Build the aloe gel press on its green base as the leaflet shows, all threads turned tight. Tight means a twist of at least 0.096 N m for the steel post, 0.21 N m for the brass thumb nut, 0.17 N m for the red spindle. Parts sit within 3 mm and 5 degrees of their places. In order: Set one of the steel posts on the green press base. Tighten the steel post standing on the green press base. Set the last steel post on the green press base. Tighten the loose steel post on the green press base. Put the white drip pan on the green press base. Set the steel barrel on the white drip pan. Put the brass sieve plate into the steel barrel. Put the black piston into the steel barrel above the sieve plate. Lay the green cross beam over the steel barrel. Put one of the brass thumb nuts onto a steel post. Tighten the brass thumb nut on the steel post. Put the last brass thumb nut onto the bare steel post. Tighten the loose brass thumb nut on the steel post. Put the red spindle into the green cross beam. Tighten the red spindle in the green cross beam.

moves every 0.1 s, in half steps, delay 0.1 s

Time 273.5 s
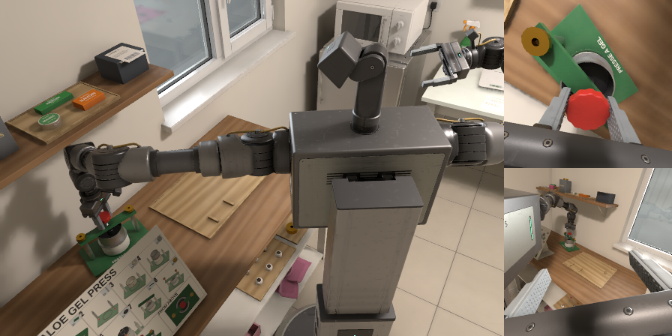C542 R615651522401515497491462592110e710684480 L354755471500600500468500405048e399662438

L500500500500618500500
L500500500500620500500
L500500500500622500500
L500502500500622500500
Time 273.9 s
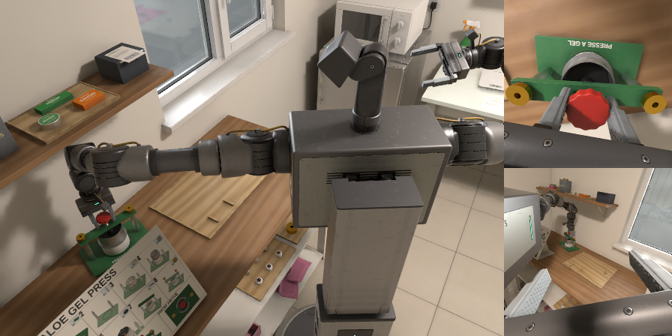C542 R615651522401515497491462592110e710684480 L354755471500600500406500465048e399661438

L501502502500620500500
L503502501500620500500
L503502501499620498500
L503502501499620498500
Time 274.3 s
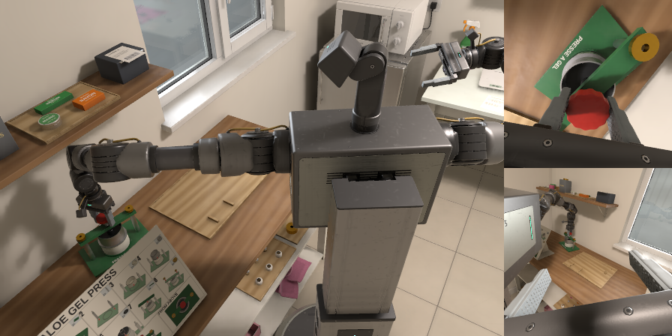C542 R615651522401515497491462592110e710684480 L354755471500600500408500540048e399659439

L503502501500620500500e500494506
L503502501500622500500
L503502501500622500500
L504502499498620501500
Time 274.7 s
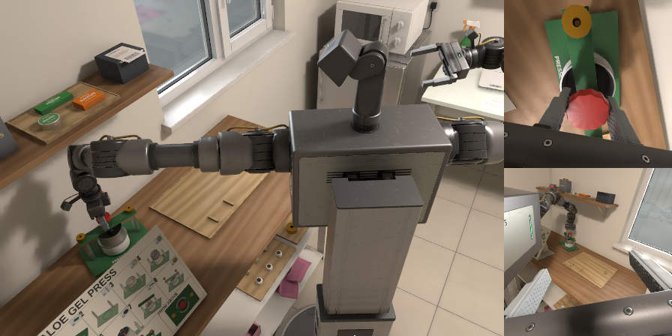C542 R615651522401515497491462592110e710684480 L354755471500600500473500596048e399657440

L504502499498620501500
L504502499499622498500e500496506
L504502499497620499500
L504502499500618500500
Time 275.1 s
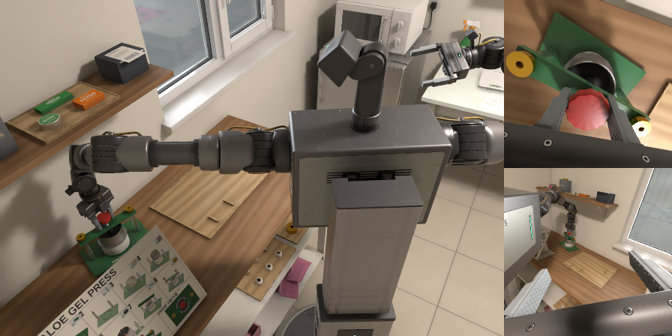C542 R615651522401515497491462592110e710684480 L354756472500600500558500581048e400654441

L504502499500620500500
L502502499500620500500
L502502499500620500500
L501502497500620500500e501492508
